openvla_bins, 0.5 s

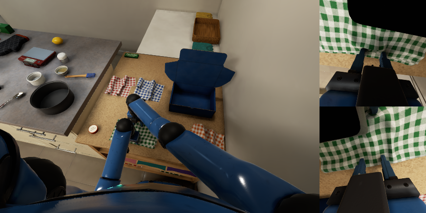R -137 109 898, -2 62 79, -98 -18 12, 43. L -158 204 836, 1 51 86, 98 18 -12, 43. Base. Head 7 56. Camera 824, 0 -56 -83

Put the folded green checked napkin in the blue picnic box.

128 131 132 128 128 128 117 128 130 131 128 128 128 116 128 128 128 128 128
